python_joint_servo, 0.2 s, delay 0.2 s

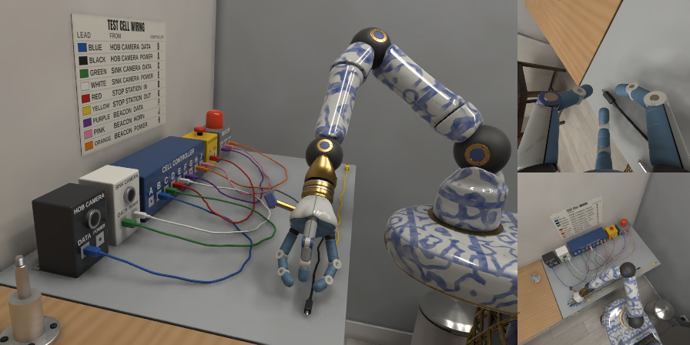R joints 21 52 61 125 18 5 91, 378 365 48, -3 74 -67, 2 -67 -74, 40, tips 0 -27 146, 24 14 147, -24 14 146. Torso joints 525. Base. Camera 317 974 433, 23 -92 -32, -96 -26 7
arm.servo_j([0.365, 0.903, 1.068, 2.179, 0.311, 0.094, 1.582])
arm.gripper.move(0.040)
arm.move_thumb(0.000, -0.027, 0.146)
arm.move_index(0.024, 0.014, 0.147)
arm.move_middle(-0.024, 0.014, 0.146)
torso.move(0.525)
base.move(0.000, 0.000, 0.000)

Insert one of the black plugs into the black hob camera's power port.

arm.servo_j([0.323, 0.955, 1.050, 2.201, 0.307, 0.013, 1.568])
arm.gripper.move(0.027)
arm.move_thumb(0.000, -0.020, 0.146)
arm.move_index(0.018, 0.010, 0.147)
arm.move_middle(-0.019, 0.011, 0.146)
